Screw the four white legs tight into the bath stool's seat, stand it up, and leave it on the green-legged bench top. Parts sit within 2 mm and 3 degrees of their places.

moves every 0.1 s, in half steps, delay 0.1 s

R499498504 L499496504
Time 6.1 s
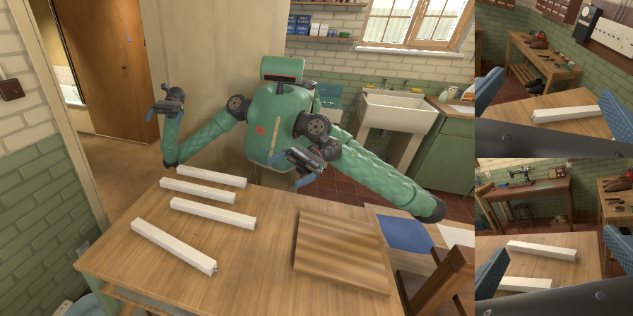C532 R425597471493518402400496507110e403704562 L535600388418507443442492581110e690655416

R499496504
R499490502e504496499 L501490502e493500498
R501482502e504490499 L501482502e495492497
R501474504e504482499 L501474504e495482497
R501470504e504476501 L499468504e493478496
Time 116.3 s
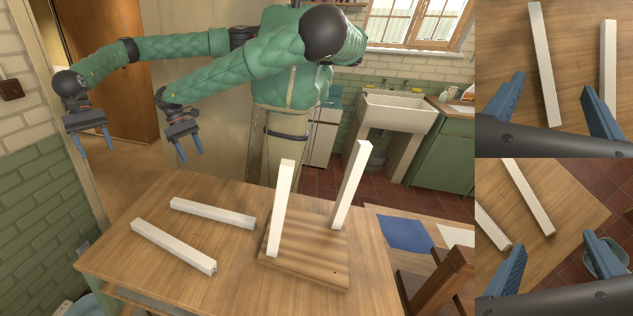C532 R395598406534586462425501434066e375540554 L465612426539587469437501423066e551509403

R437598517491472491500 L445608510493478493500e407610558
R453598513489472489500 L453610509493478493500
R473590509491474489500 L465610508493476491500
R488572505493476491500 L477606506493476491500e436614565
R502550502495482494500 L488594505495478490500e446602564
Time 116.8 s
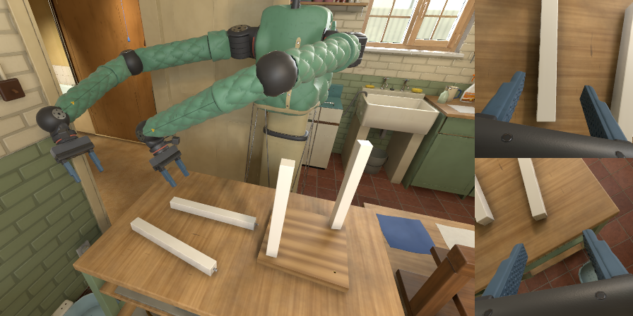C532 R378626410552578466445501417066e377553552 L449644429554580474457501410066e531534416

R506528501496490498500 L498572502495480492500e463600552
R508510501 L506550501498486496500e483588534
R506500501500500500500 L510532501498492498500e491568525
L508514499e490546521
hold
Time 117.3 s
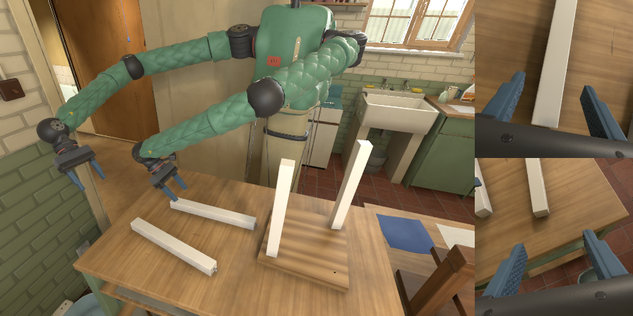C532 R379632410556576468450500413066e378558549 L449659429561576480469500405066e526553423

L502498500500500500500
hold
hold
hold
R504494500 L506496499
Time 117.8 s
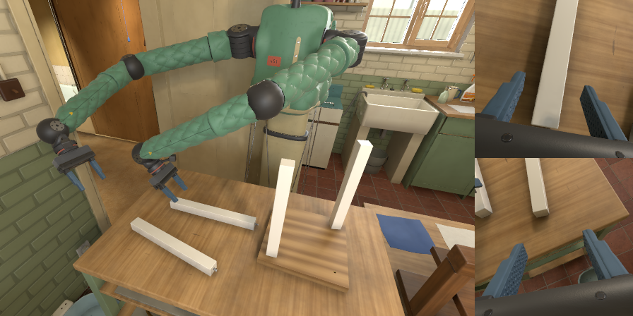C532 R379632410556576468450500413066e378558548 L448660429561576480469500405066e526555424

R506494497 L508496497
L508496497
hold
hold
hold
L506506501
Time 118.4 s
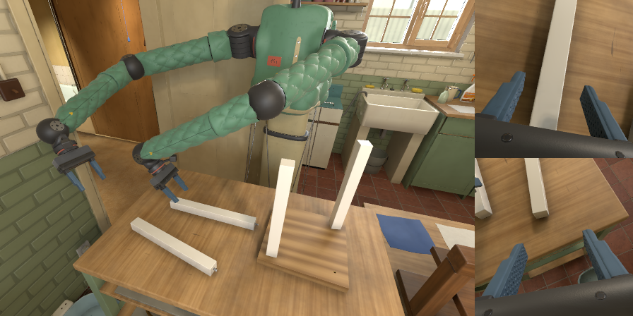C532 R379632409556576468450500413066e379558548 L449659428561576480469500405066e526555423

L508518501
L514534499
R504496500 L516544498
L518548498
L514540499
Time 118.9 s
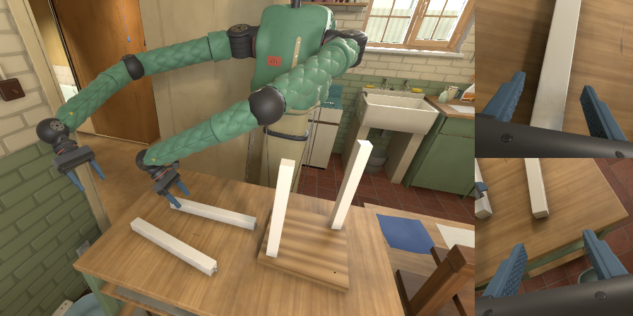C532 R379632409556576468450500413066e379558548 L451668428562576480469500405066e527559424

L512528499
L508516499500500502460
L506508499500500502460
L504502502500500500460
L504498502500500500460
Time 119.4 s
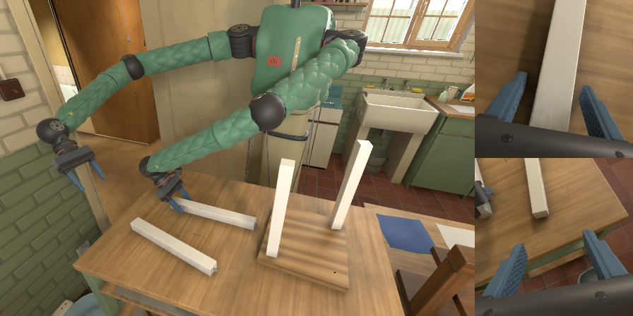C532 R379632409556576468450500413066e379558548 L453674427561577480469500405051e528564425

L504498502500500500460
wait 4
R512496499 L502488502
R524498496 L502474502
R541504490 L504452500
R559512486 L504432500
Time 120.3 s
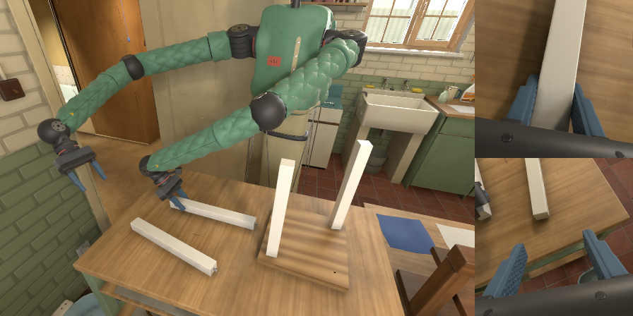C532 R381632409556576468450500413066e379558547 L453672428560577481469500405036e529563424

R576524480 L502408502501500506500
R590536477e516528456 L500390504504500516500e518440464
R600544474e517530450 L498378500509500525500e537430452
R602550471 L496370502511500531500e549430449
R596556472 L494366501514500539500e568436443
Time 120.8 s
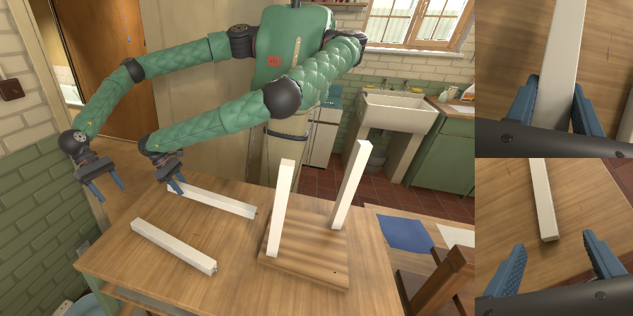C532 R400640403556577468451500413066e380562543 L452650428551584483469499405036e537548412

R582558475 L494366497514500543500e573446446
R561556484 L492370481514500543500e583454449
R539552490 L492374465515500545500e588462453
R523542494 L494378444517500545500e600476453
R514524497 L499386430517500545500e598492458
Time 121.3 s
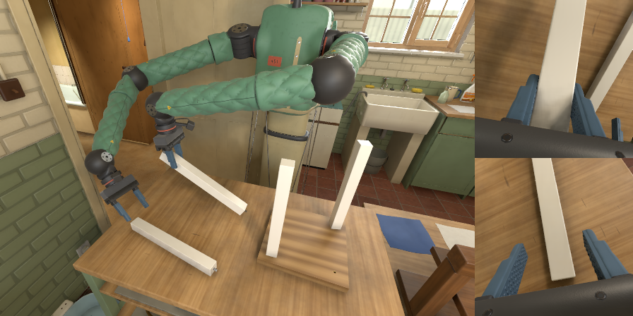C532 R418656397556577468450500413066e384569535 L450617424513599495469499405036e562531395

R506508499e514518480 L503400415514498543500e595508466
Re512512479 L506410403513496543500e594518472
R502496502 L511420390512492541500e590526477
Re510514479 L514432386512490539500e581536484
L519440377510486541500e583546487
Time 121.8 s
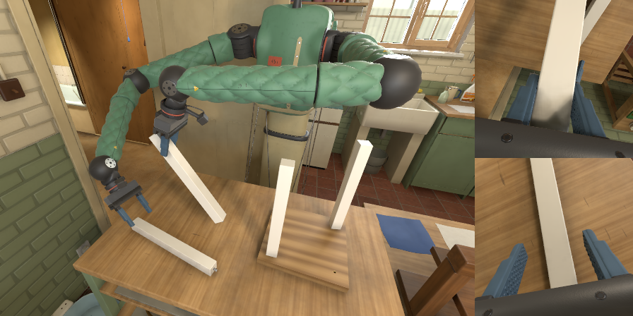C532 R420659396556576468450500413066e385572534 L450592402472596508472500404036e591531386

L525446377508484541500e580546492
L535462376508480539500e576556496
L540466377508480537500e564552499
L551474374505478534500e567550503
L562484379503476530500e563548506
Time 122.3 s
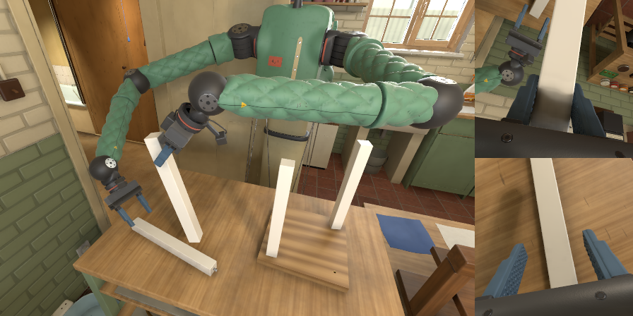C532 R420659396556576468450500413066e385572534 L456580370438578509486500401036e616541383

L574490384500474524500e565538507
L585492393500474518500e563526508
L599496407499472508500e563512508
L612496420500472502500e571504511
L622496437500472500500e578500514
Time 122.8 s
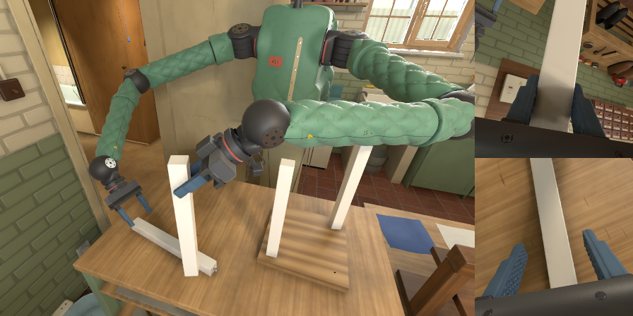C532 R420659396556576468450500413066e385572534 L475579341424565494508500400036e638548385

L628496455500474502500e588494519
L634496472500474502500
L634494488500476500500
L633496502500476500500
L634498514500478500500
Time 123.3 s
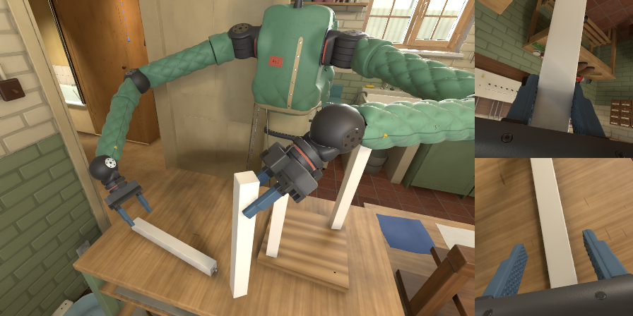C532 R420659396556576468450500413066e385572534 L508578330427564476532500405036e666545392

L635498526500478500500e599496548
L630496533500480500500e594488551
L627498541500480500500e594488557
L624504548500482500500
L620510554500482500500
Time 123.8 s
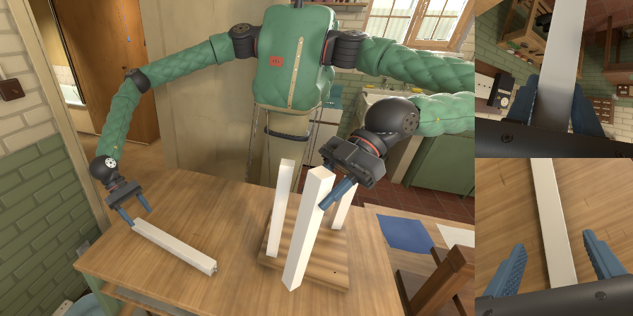C532 R420659396556577468450500413066e385572534 L542579337434564462550500413036e697542407

L618516554500480500500
L610524555500480500500
L596526552500480500500
L579528546500484500500
L558526536500490500500
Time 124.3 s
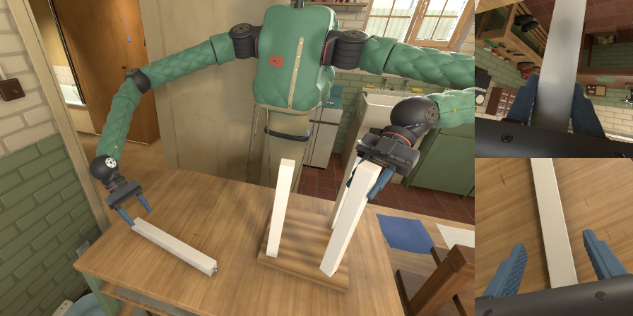C532 R420659396556577468450500413066e386572534 L572584350441564450565500424036e720540428

L533524523
L515518512
L505510506
L500500504
hold
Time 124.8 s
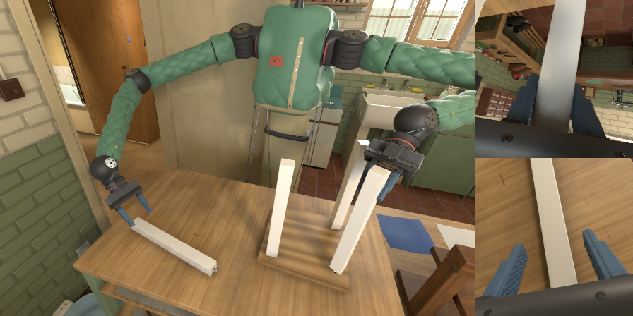C532 R420659396556577468450500413066e386572533 L581590355444564448568500427036e726539435

hold
hold
hold
hold
hold
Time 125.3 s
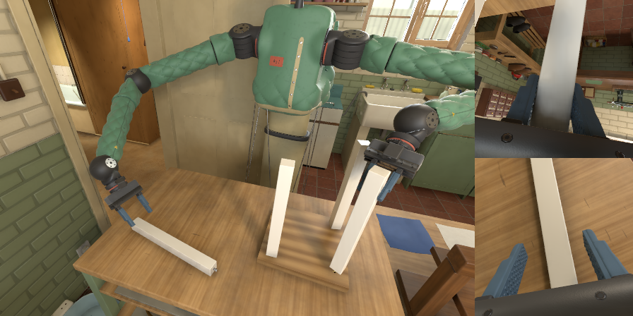C532 R420659396556577468450500413066e386572534 L581590355444564448568500427036e727539435

R498498502 L498496504
R496500504 L495496507
hold
R496498504
hold
hold
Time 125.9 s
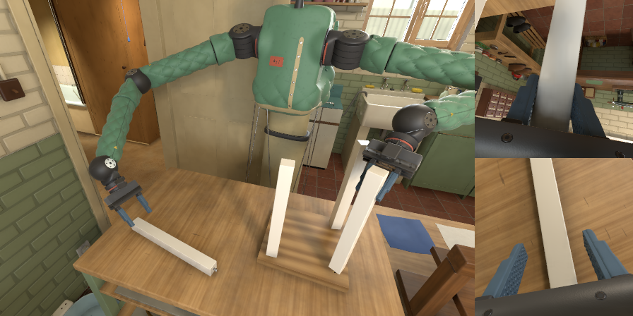C532 R420660396556577468450500413066e386572534 L580591355444564448568500427036e726539435

R502506502
R506518499
R510536499
R512546497
R512548497
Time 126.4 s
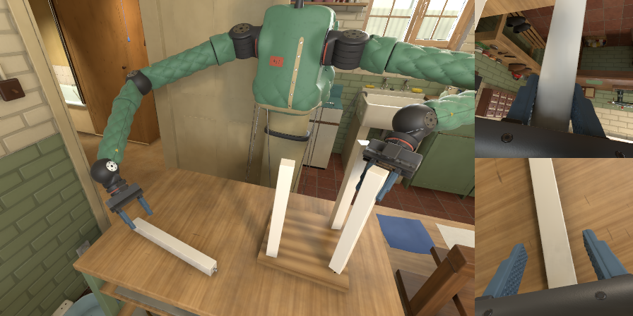C532 R421663396556577468450500413066e387575532 L580590355444564448568500427036e726539435

R512540497
R506530499
R504518502500500500460
R502506502500500500460
R500502502500500500460
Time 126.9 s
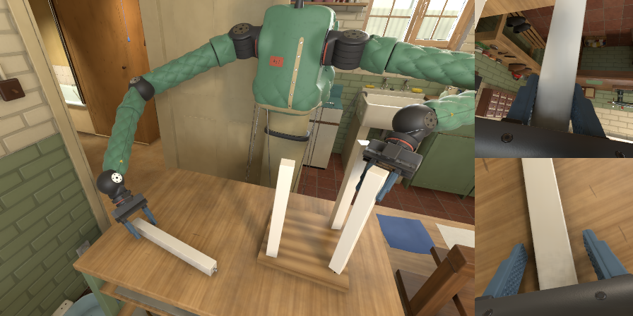C532 R423673395556577468450500413065e390580529 L580591355444564448568500427036e726539435

R498498502498500500460
R498498502498500500490
R498498502500500500490
R500498502500500500490
hold
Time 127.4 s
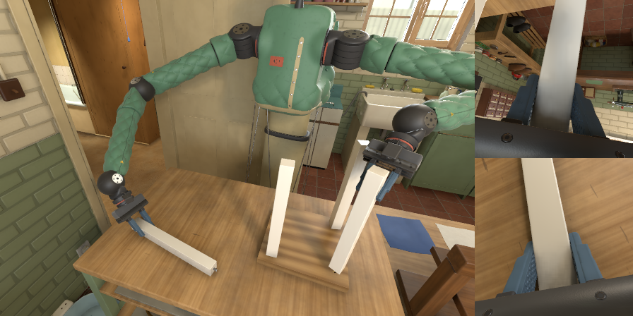C532 R423674395556577468450500413036e390580529 L580590355444564448568500427036e726539435

R500498502
hold
hold
R500488502
R498474502
R498450502e495480492
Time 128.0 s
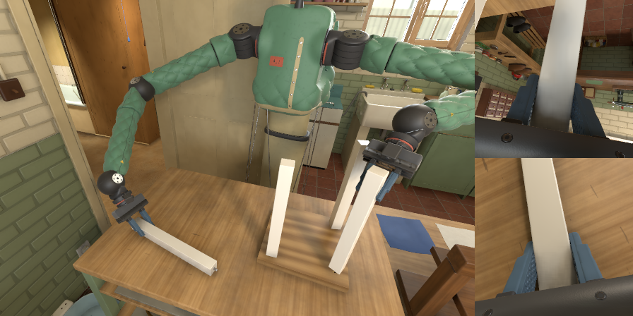C532 R423673395555577469450500413036e390580529 L580591355444564448568500427036e726539435

R502430504e490472497
R513410505500506502500
R527400507505514506500
R543404510507524511500
R558416512511530513500
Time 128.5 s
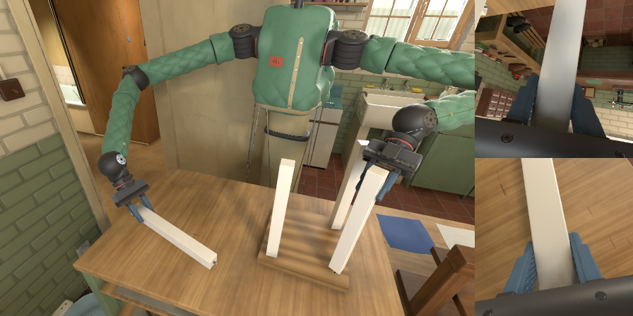C532 R427654395548581467444500417036e385568532 L580590355444564448568500427036e726539435

R568424513513530513500
R572424513515530512500
R576418516520532514500
R578412520524534516500
R581406522528534515500e518442426
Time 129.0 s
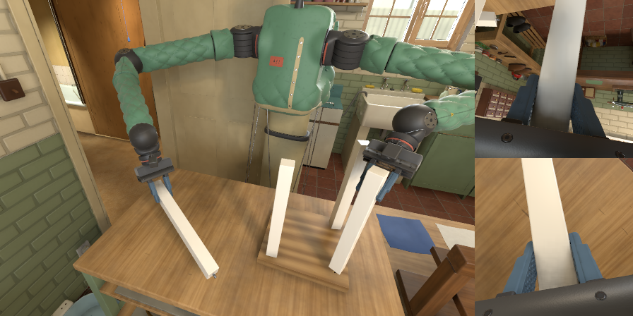C532 R445634398524592469422500438036e382551529 L580591355444564448568500427036e726539435

R585402523530534515500e527440413
R587402525534534515500e536444404
R593400527535538512500e547444393
R593406527537538510500 Le486504485
R595410526539538508500
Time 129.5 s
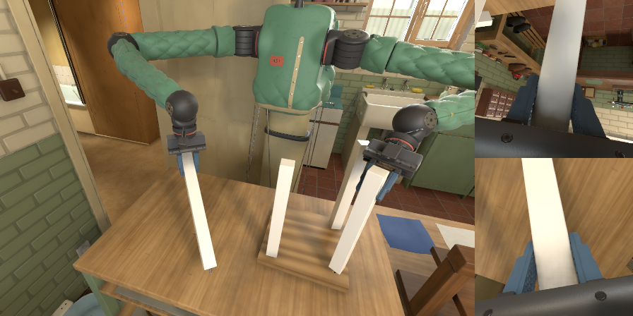C532 R467611404501600495405500468036e388533508 L580591355444564448568500427036e726539435

R599410528539540504500
R602420530540540502500
R604426529540540500500
R608432529542540496500
R605442527539540492500 L498494504
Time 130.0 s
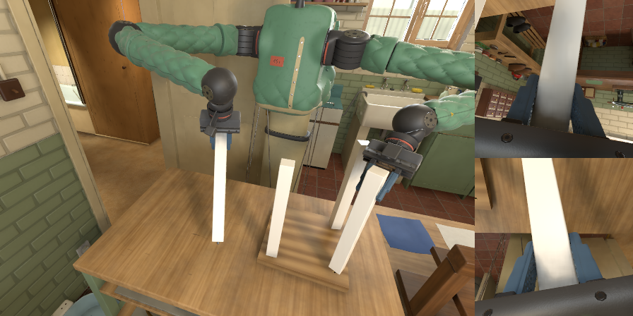C532 R493591411500594533400499504036e403522485 L580591355444564448568500427036e726538435

R607448527541542490500
R613456526539544488500e549520447
R619466526537546484500e545526453
R625476523530548483500e540536460
R633486522526550483500
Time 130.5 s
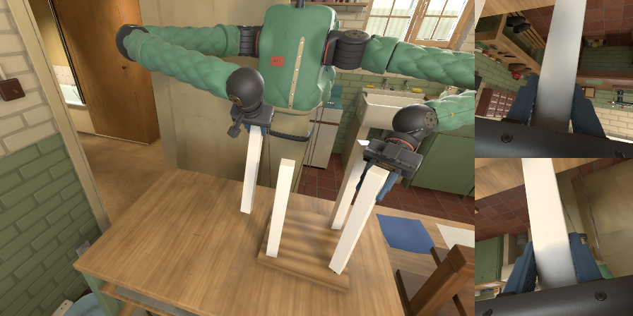C532 R522580417527576559409500541036e414524473 L580591355444564448568500427036e726538435

R625500519521548486500
R610520517515546488500
R588534511509536491500
R561540508503522494500
R529536505502510498500
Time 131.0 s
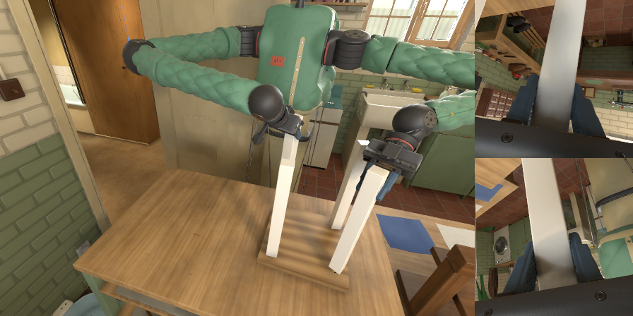C532 R550585421554565553429500571036e419535468 L580590355444564448568500427036e726538435

R510526503
hold
R500500502
hold
R498496504
hold
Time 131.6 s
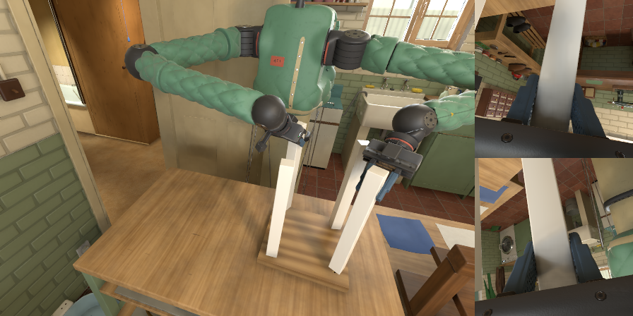C532 R553590421556565552432500573036e420539467 L580590355444564448568500427036e726538435

hold
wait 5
R499498506500502500500 L501498506
R499502506 L503502506
R498506504500500502500 L503506506
R498508504 L503508506
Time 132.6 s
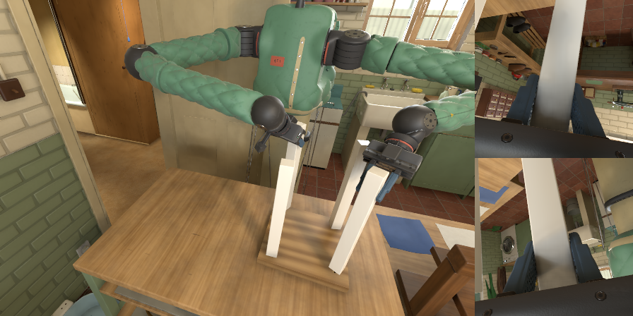C532 R552591421556565552432500573036e420539467 L580591355444564448568500427036e726538435

R498506504498500502500 L501508506
R498504504 L500504504
R498500502
hold
R498496504
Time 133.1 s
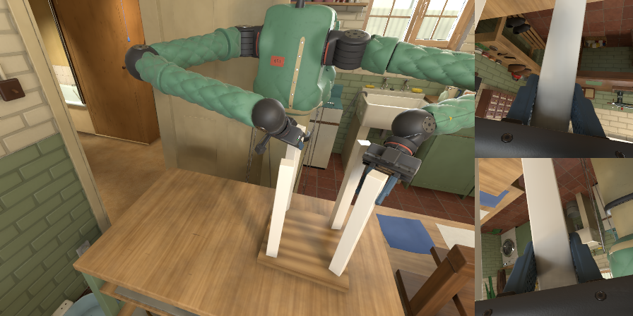C532 R552594421555566551432500573036e420539467 L581594355444564448568500427036e726539435

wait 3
L501496506
hold
hold
L498494504
hold
hold
R498496502 L498496504
R500498500 L498498504
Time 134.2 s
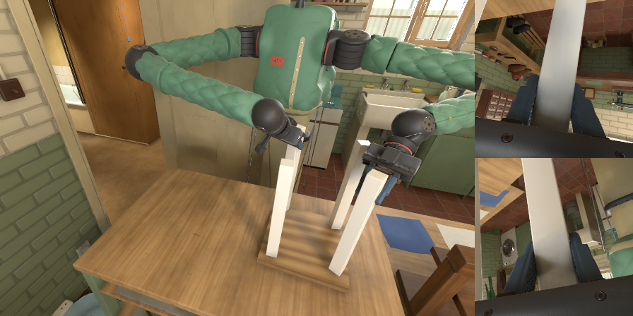C532 R552594421555566551432500573036e420539467 L581594356444564448568500427036e726539435

R500500500 L498500504
R500502502 L498502502
R498502504 L498502504
R498502504 L498500504
R498500502500504500500 L498500504500504500500
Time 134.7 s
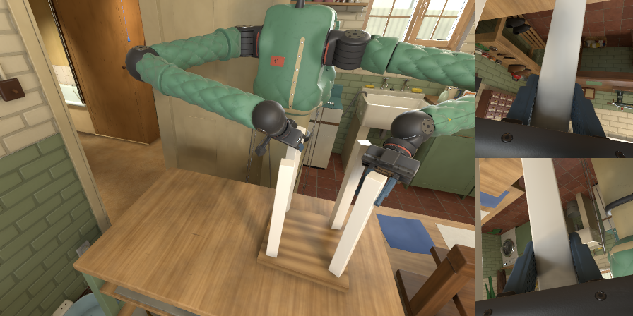C532 R553595421555566551432500573036e420540467 L581595355444564448568500427036e726539435

R498500502500512500500 L498500504500510500500
R498500502500524500500 L498502504502524500500
R500500502500534500500 L498502504502534500500
R500500502500540500500 L498502504502540500500
R500500502500540500500 L498502504500540500500
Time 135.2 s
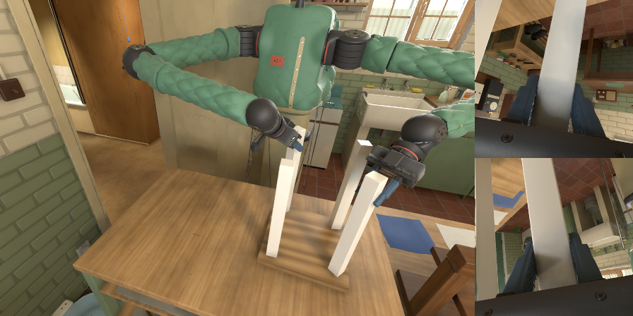C532 R553595421564566540447500585036e416540471 L581595356435564460553500415036e727538436

R500500502500540500500 L498502504500540498500
R500500500500540500500 L498502504500540498500
R500500502500542500500 L498502504500542498500
R500500502500540502500 L498500504500540498500
R500500502500536502500 L498500504498536500500
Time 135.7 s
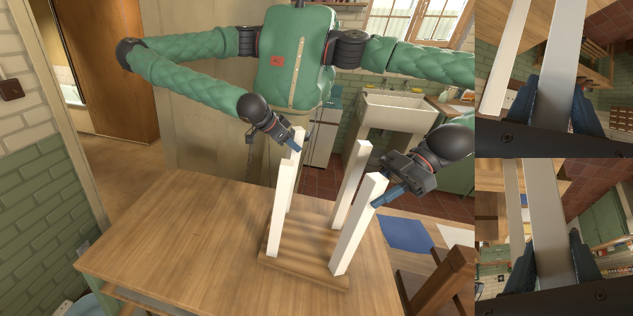C532 R553595420574565514481500598036e408535479 L581595356424564486519501402036e726538435

R500498502500528500500 L498498504498530500500
R498494504500516500500 L496494504498518500500
R498492504500506502500 L496492502
R498490504 L498490504
L498490504498500500500
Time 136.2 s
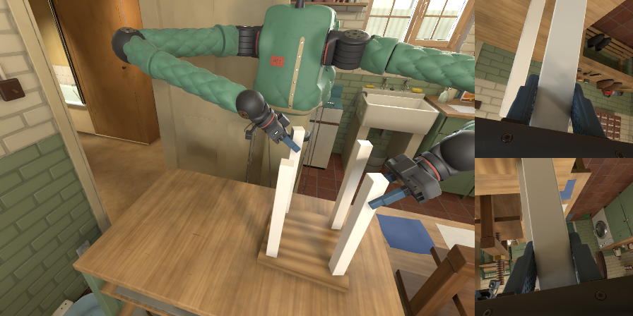C532 R553595420576565502498500600036e405528481 L581595356423564499502501400036e724540432

L499490506
hold
R497492506500500500530 L501492506498500500530
R498494504 L500494504
hold
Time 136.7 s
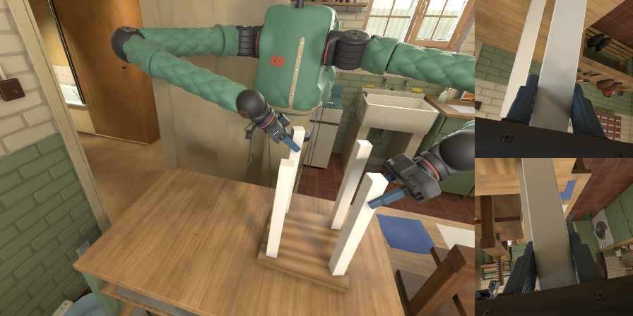C532 R553595420576565501498500600044e405527482 L580595356423564499502500400041e724540432

R498500504
R500500502500500502500 L498500502500500498500
R500496502501500512500 L496496500501500490500
R502490502501500526500 L492490503502500478500e472492467
R505486506499500550500e564404443 L490486505499502456500
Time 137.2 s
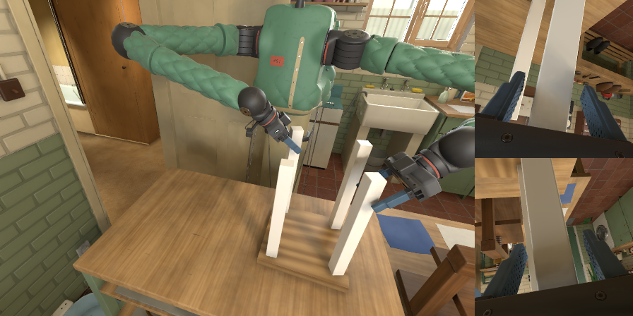C532 R553594420572569502498499600066e407524480 L580594356426568499502501400066e723540431

R505482506495494569500e585416429 L493484507501500436500
R499486506489466573500e597428424 L498486504504486421500
R491490507487434566500e597448428 L504488502507466417500
R487496507485410550500e578480442 L508492501513442428500
R488498505483398534500 L508494501514420444500
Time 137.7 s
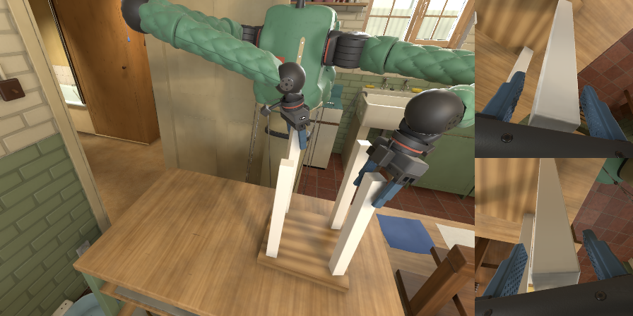C532 R553591421524597507468501595066e426502465 L580592356477597497517501401066e708534416

R490498505484390522500 L507496505512404465500
R492496503483390514500 L503494508508398483500
R496496504485390510500e522506484 L503496508505396493500e478502486
R500496504488390505500 L503496506502398498500e485502489
R500496502490388503500 L500496504500408500500
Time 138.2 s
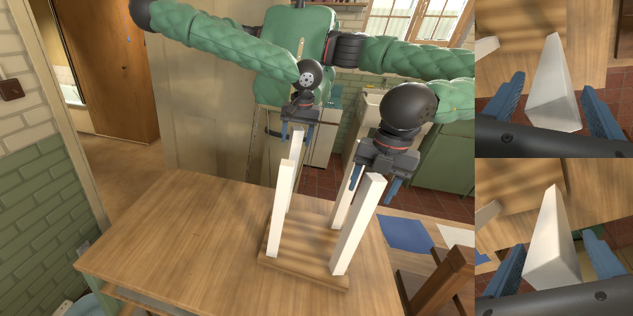C532 R551592420502600504403501525066e436500459 L582591356500600500586500450066e698532408

R498498500494388499500 L498498504500422500500
R496500502496390498500 L496498502500446500500
R496500502498390498500e500522496 L496498502500466500500e487500491
R498498504500390500500 L496498502500484500500
R500496504500388500500
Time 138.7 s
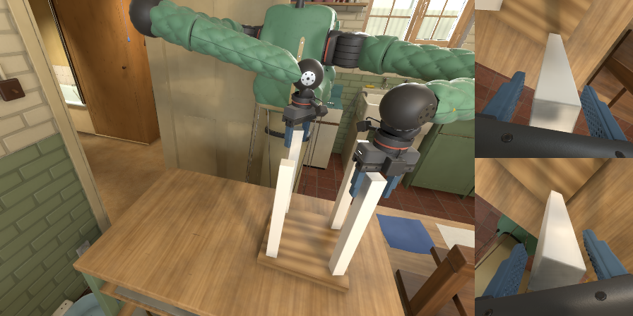C532 R551592420500600500427500432066e435503458 L581592356500600500600500501066e698532407

R502496504500390500500
R500496504500390500500e503520494
R498498504500388500500 L500496504
R498498504500388500500
R498498504500390500500e500522496
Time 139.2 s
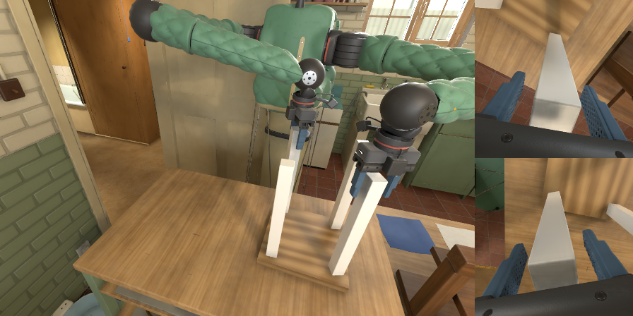C532 R551592420500600501519501402066e435507458 L582592356500600500600500501066e698531407

R498496502500390500500
R498496502500388500500e502516496
R498496504500388500500
R498498504500400500500
R498500504500416500500
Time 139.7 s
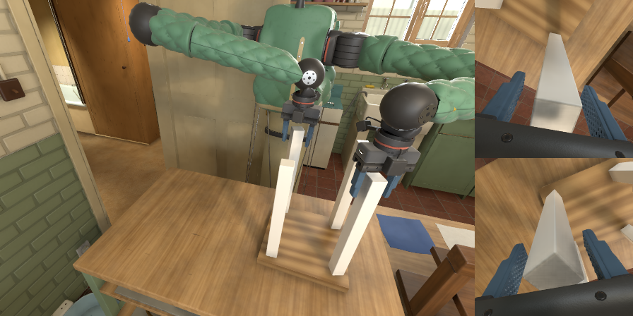C532 R551591420499600500593501462066e434509458 L582592356500600500600500501066e698531407

R498498502500440500500e504512496
R498496502500460500500
R500496504500480500500
hold
hold
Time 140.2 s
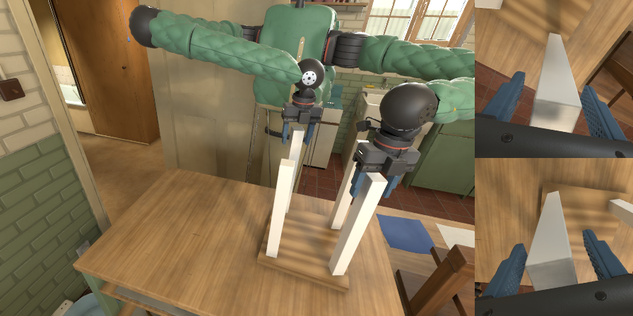C532 R551592420499600500600501502066e434511458 L582592356500600500600500501066e698531407

hold
R496496500500500500460 L498496502500496500460
R494496501500500500460 L496496502500494500460
R496498500500502500460 L496496504500498500460
R498498502500504500460 L498496504500502500460
R498498504500504500462 L498496504500504500464
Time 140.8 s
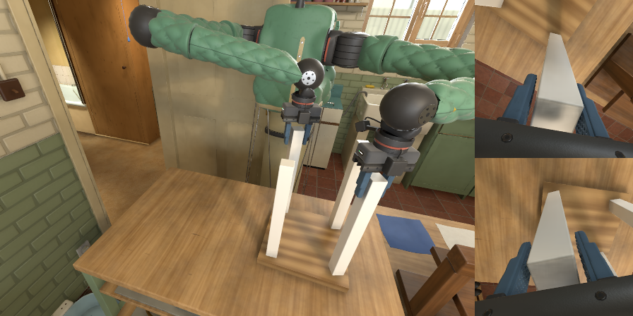C532 R551592420499600500600501502038e433511458 L581592356500600500600500504036e697532407

R498496504500508500500 L498496502500508500500
R498496504500532500500 L498496504500528500500
R498496504500560500500 L498496504500552500500
R498498504500586500500e510498495 L498496504500580500500
R500498504500604502500 L498496504500602500500
